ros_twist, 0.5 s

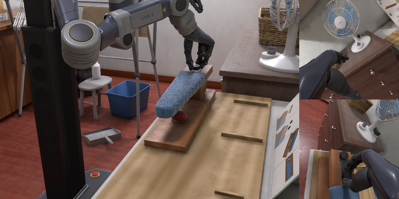R 461 -22 145, 0 0 -100, 53 85 0, 22, tips 14 28 125, 24 65 125, 6 66 126, -10 41 57, -21 40 52. L 323 357 243, 34 0 -94, -94 0 -34, 96, tips 15 12 123, 21 -106 124, 4 -106 125, -13 -107 122, -28 -104 102. Base. Camera 705 -1077 477, -33 86 -39, 93 36 -1

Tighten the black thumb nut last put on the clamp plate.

right_twist: {linear: {x: 0.002, y: 0.000, z: 0.003}, angular: {x: 0.00, y: 0.00, z: -2.05}}
right_gripper: {position: 0.007}
right_thumb: {thumb_x: 0.002, thumb_y: -0.002, thumb_z: 0.001}
right_index: {index_x: 0.000, index_y: 0.000, index_z: 0.000}
right_middle: {middle_x: 0.000, middle_y: 0.000, middle_z: 0.000}
right_ring: {ring_x: -0.002, ring_y: 0.002, ring_z: -0.002}
right_little: {little_x: -0.001, little_y: 0.003, little_z: -0.002}
left_twist: {linear: {x: 0.000, y: 0.000, z: 0.000}, angular: {x: 0.00, y: 0.00, z: 0.00}}
left_gripper: {position: 0.096}
left_thumb: {thumb_x: 0.000, thumb_y: 0.000, thumb_z: 0.000}
left_index: {index_x: 0.000, index_y: 0.000, index_z: 0.000}
left_middle: {middle_x: 0.000, middle_y: 0.000, middle_z: 0.000}
left_ring: {ring_x: 0.000, ring_y: 0.000, ring_z: 0.000}
left_little: {little_x: 0.000, little_y: 0.000, little_z: 0.000}
cmd_vel: {linear: {x: 0.000, y: 0.000}, angular: {z: 0.000}}
